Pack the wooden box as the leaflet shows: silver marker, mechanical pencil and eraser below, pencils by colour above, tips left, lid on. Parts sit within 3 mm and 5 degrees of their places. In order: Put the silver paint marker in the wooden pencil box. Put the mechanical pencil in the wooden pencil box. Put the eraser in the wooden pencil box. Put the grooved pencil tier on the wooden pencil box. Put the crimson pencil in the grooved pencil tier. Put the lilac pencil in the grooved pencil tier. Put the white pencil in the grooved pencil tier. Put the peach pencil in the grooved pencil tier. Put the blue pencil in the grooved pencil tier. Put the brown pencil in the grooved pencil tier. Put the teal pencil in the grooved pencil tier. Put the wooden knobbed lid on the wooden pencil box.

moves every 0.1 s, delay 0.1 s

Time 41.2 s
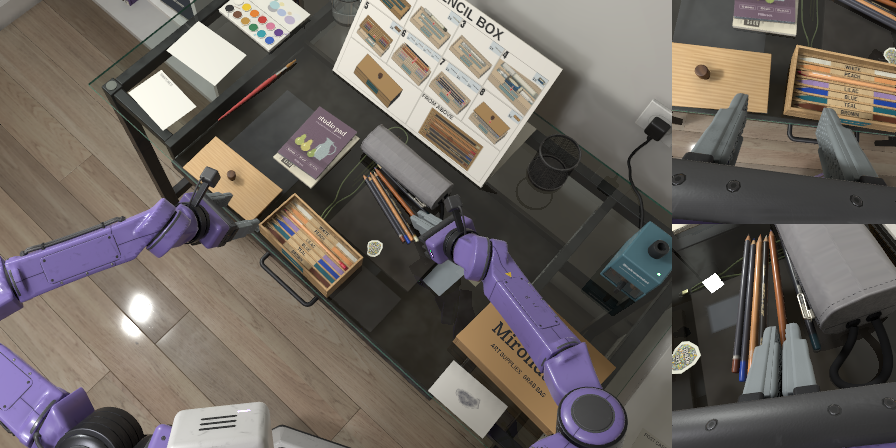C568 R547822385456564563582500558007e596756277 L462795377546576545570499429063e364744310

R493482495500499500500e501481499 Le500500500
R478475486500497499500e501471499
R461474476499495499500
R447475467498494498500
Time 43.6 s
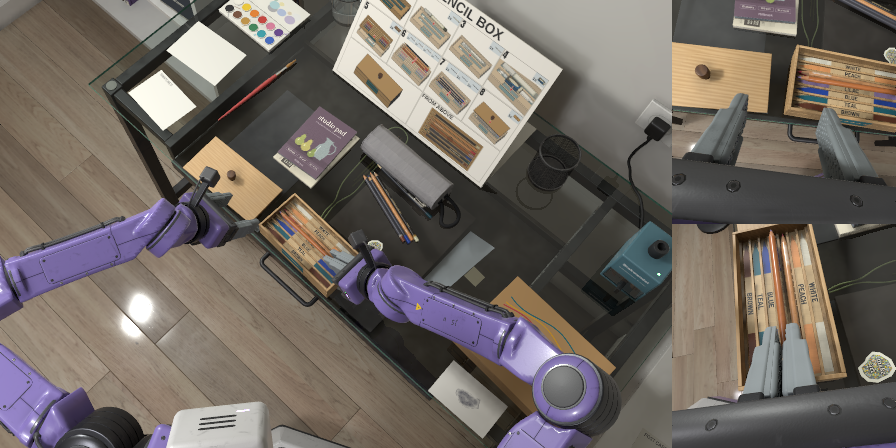C568 R503812360448568552571500571007e583729284 L462795377546576545570499429063e364745310

hold
hold
hold
hold
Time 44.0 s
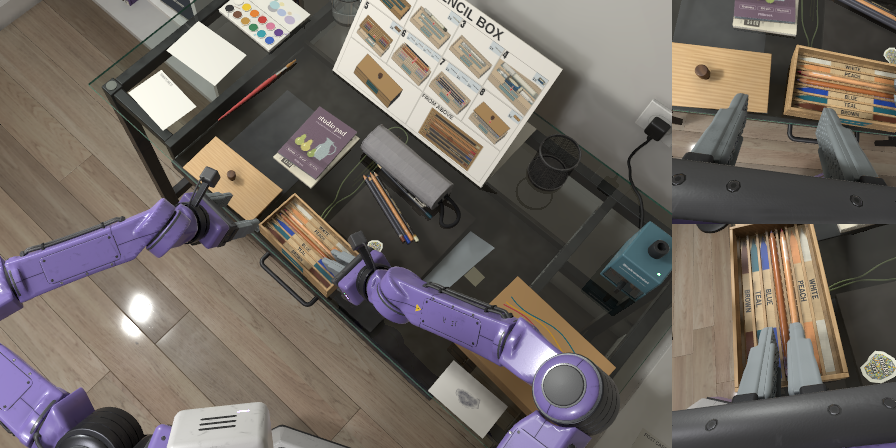C568 R503813360448568552571500571013e584730284 L462795377546576545570499429063e364745310

R502492500500501500500
R507485502499502501504
R520486507497504504500e471453497
R538491515496507507503e454443499
R555497523495510509500e456453501
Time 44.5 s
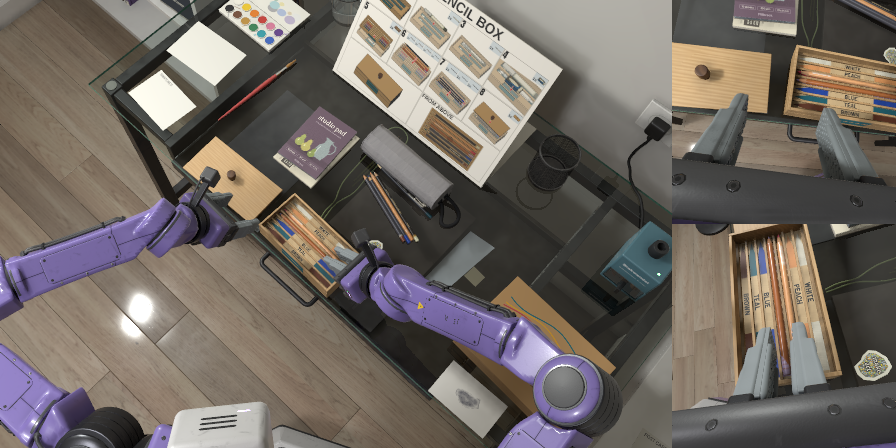C568 R506810361448568552572503569020e578720283 L462795377546576545570500429063e364744310

R566500528495513510504e471475501
R569502528495513511500e489494502
R569504527494513512503
R566505526494512511500
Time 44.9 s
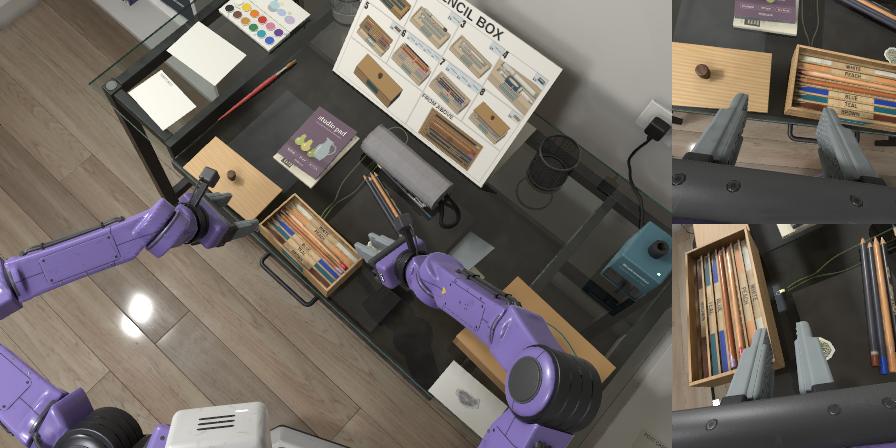C568 R525810369447565555579515559027e571714284 L462795377546576545570499429063e364744310

R561506524494511511500
R550505520495509508500
R539504515497507506500
R524502509498505504500
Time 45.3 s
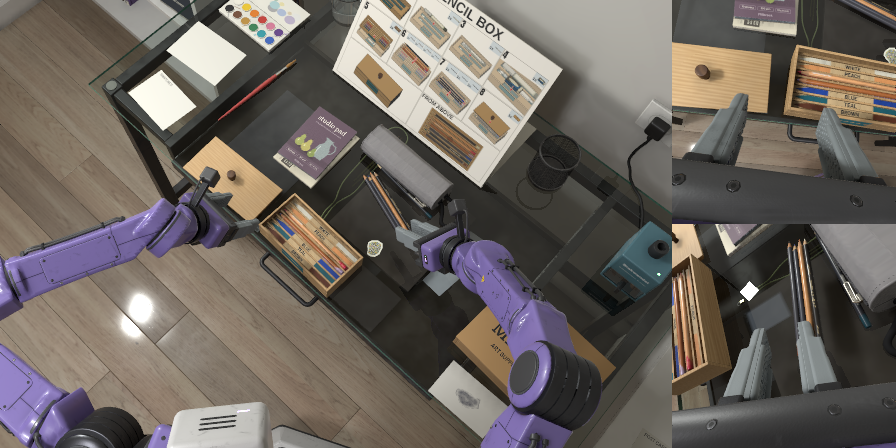C568 R543812376446562557583527549027e573719286 L462795377546576545570499429063e364744310

hold
hold
hold
R501500500
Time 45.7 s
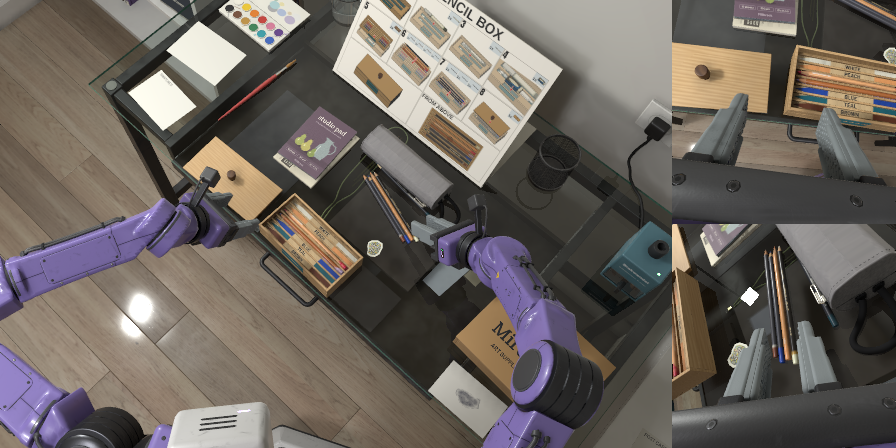C568 R547812378446561558584530545027e574720286 L462795377546576545570499429063e364744310

hold
R500501501500500500483
R497505504
R493510508
R489515512
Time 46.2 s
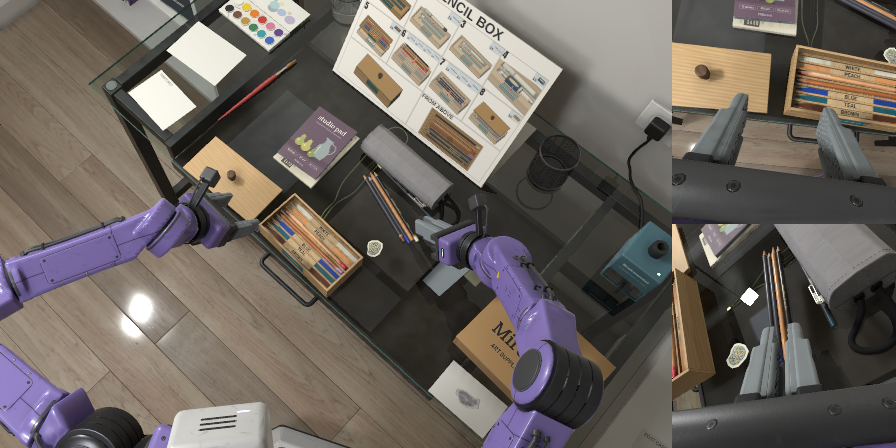C568 R547813379446561558584530545010e574721287 L462795377546576545570499429063e364744310

R486519515500499500500
R488519513
R491517509
R496513505
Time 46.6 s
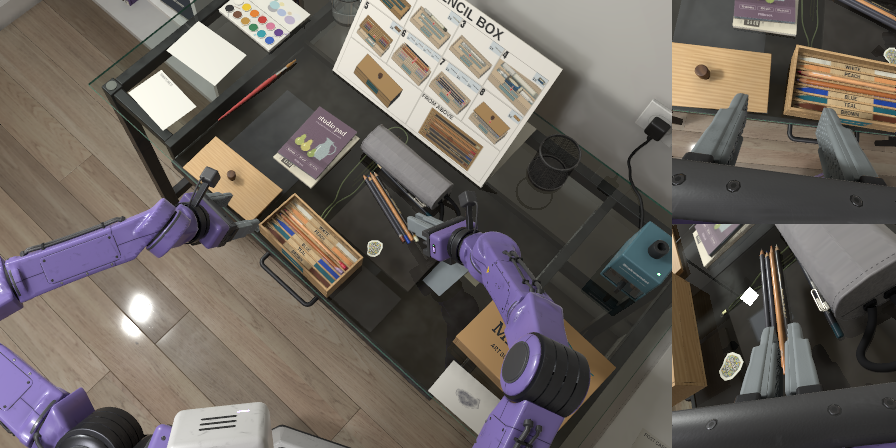C568 R543818383446562557583530546010e572727291 L462795377546576545570499429063e364744310

R499510502
R501506502
R502503502
R505502503
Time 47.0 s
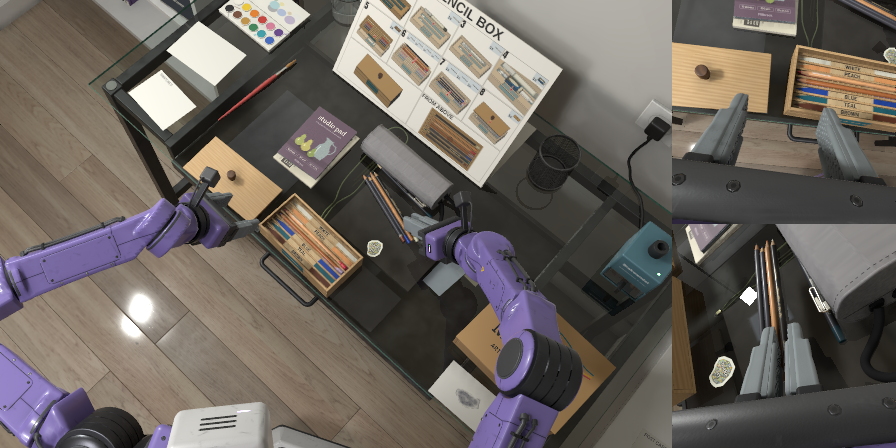C568 R543821384446561557583530546010e572729292 L462795377546576545570499429063e364744310

R508501504501500499500
R508501504502499497500
R506501503503498495500
R503501502506496491500
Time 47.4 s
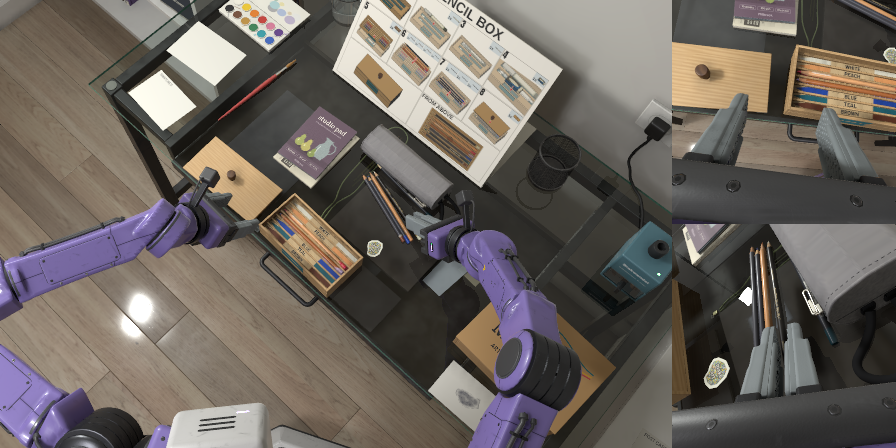C568 R544822385446562558583529547009e572730292 L462795377546576545570499429063e364744310

R501501501508494487500
R500501501510493485500
R499501501510493484500e498494499
R499501500509494486500
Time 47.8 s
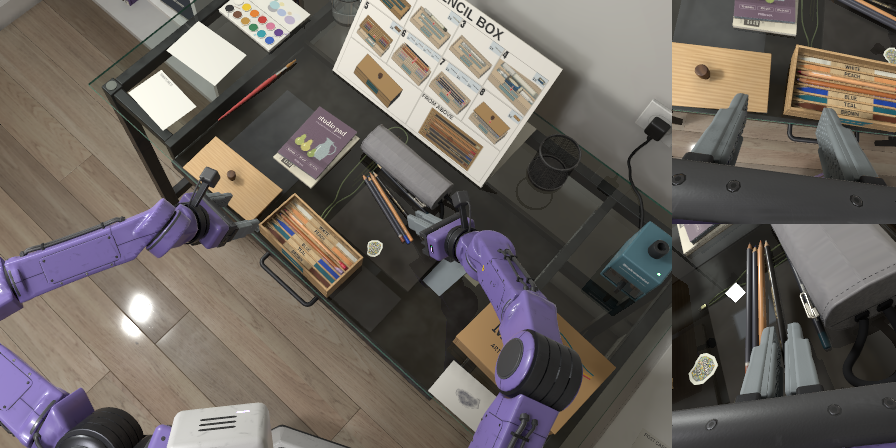C568 R545822385451563560583514554010e572729291 L462795377546576545570499429063e364744310

R499500500507495489500
hold
hold
hold
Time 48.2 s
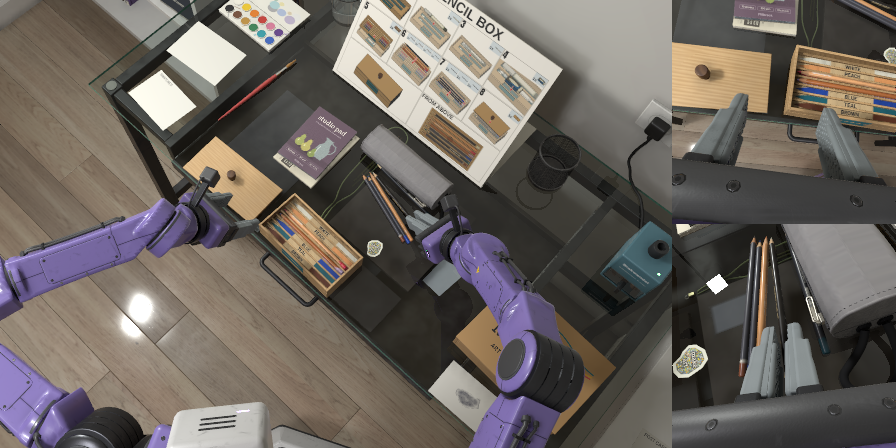C568 R544822385455564562581501558010e572728291 L462795377546576545570499429063e364744310

R500500500500500499490
hold
hold
hold
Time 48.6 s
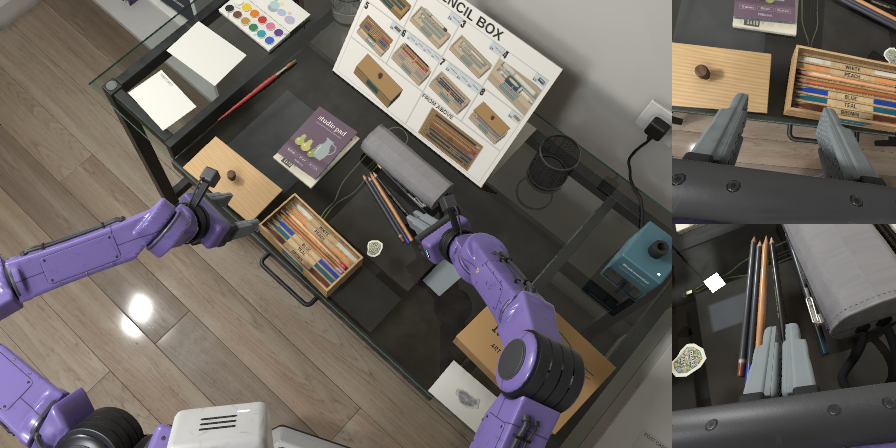C568 R544822385455564562581500559006e572728291 L462795377546576545570499429063e364744310

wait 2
R497490498500499500500
R492481496
R476474488498497499500
R458474479497495498500
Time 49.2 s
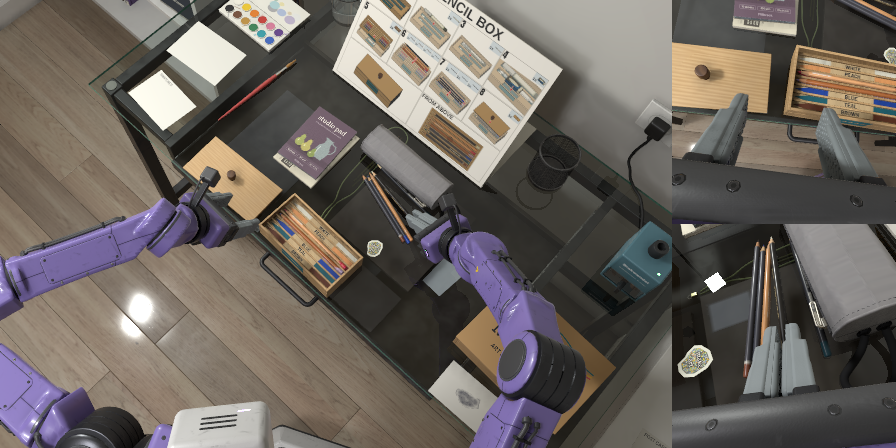C568 R542818384455565562580500559006e571724290 L462795377546576545570499429063e364744310

R443476472496493497500
R436477468495492496500
R434478467495491496500
R437480467495492496500
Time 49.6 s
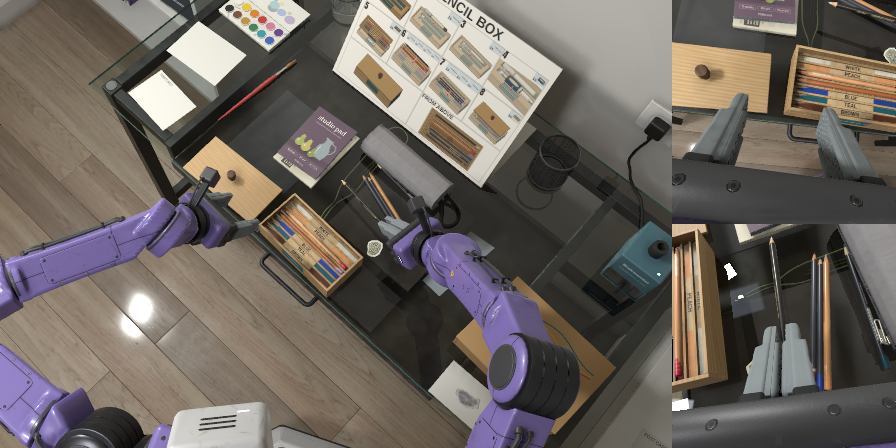C568 R524811375453569555576499565006e563713287 L462795377546576545570499429063e364744310

R447484472496493496500
R460488478497495497500
R476492487
R487496493499498500500
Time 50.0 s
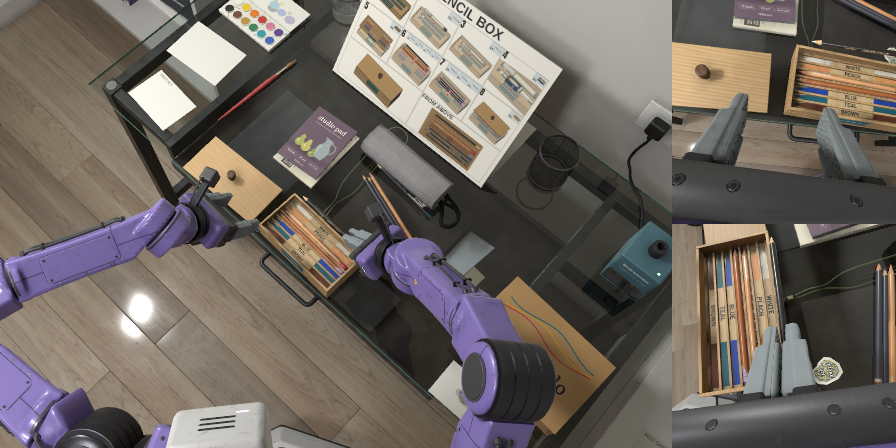C568 R510806368453572550572499570006e555706285 L462795377546576545570499429063e364744310

hold
hold
hold
hold
R497504503
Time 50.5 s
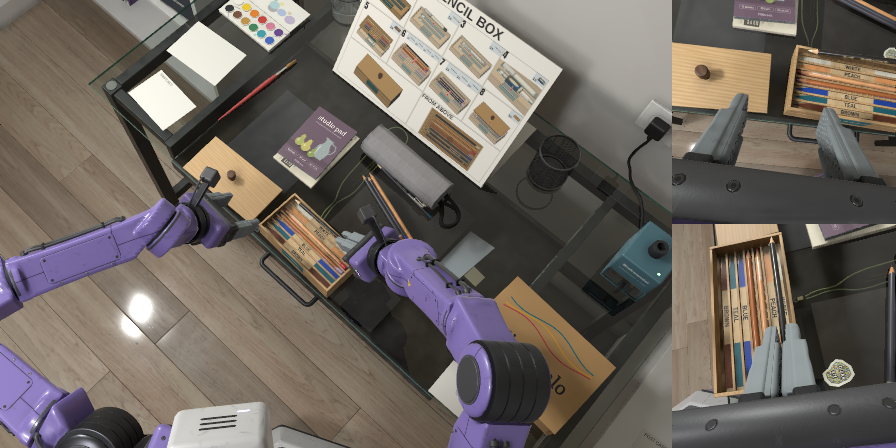C568 R509806367452572549571500570006e554706285 L462795377546576545570499429063e364744310

R495508506
R495513506
R497515505
R498514502e504511507
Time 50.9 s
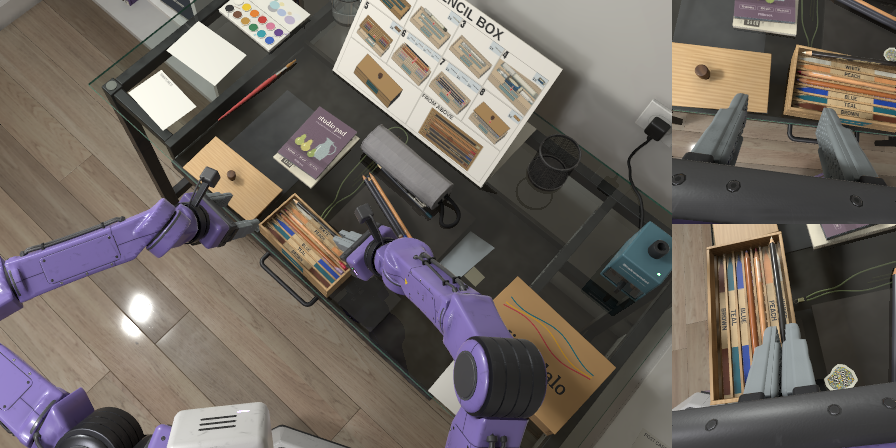C568 R507809369452573549571500570006e554709287 L462795377546576545570499429063e364744310

R500510501501500500510e504508505
R500506500500500500507e502504503
Re502502501
hold
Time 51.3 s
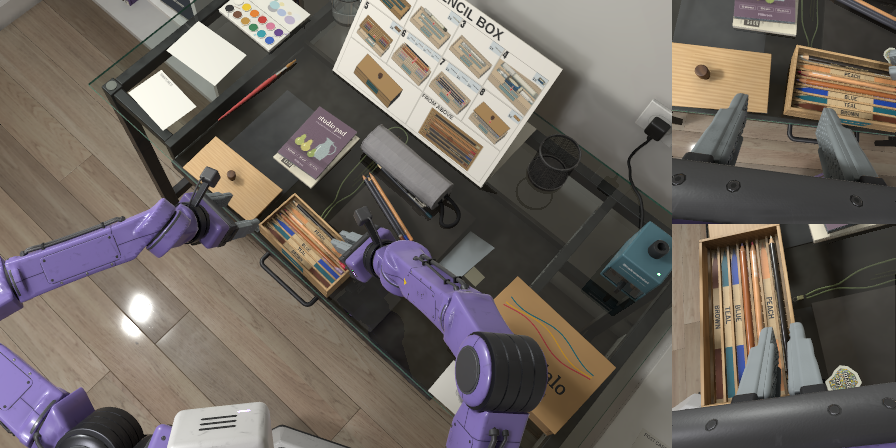C568 R507812369452572549571500570013e555711288 L462795377546576545570499429063e364744310

hold
hold
hold
R503491501500501501500
R509484502500502502505
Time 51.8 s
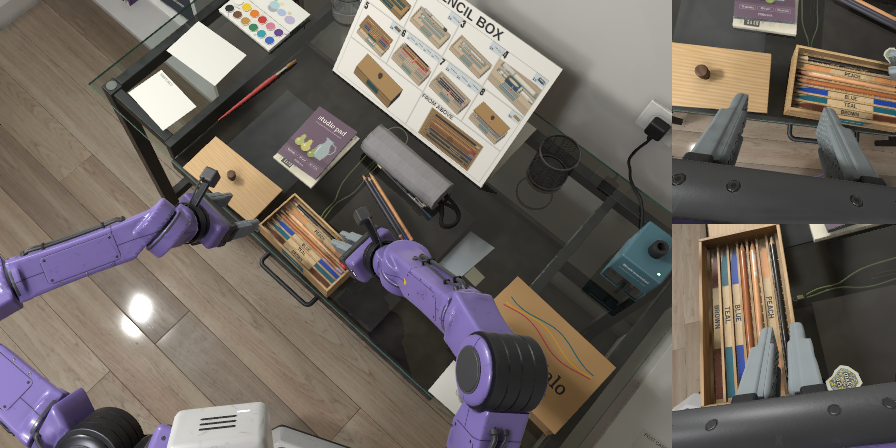C568 R507811369452572549571500570013e555710288 L462795377546576545570499429063e364744310

R526486507499506506500
R544494511497510510504e521503496
R560504515496514514500e532513499
R568509517495515517504
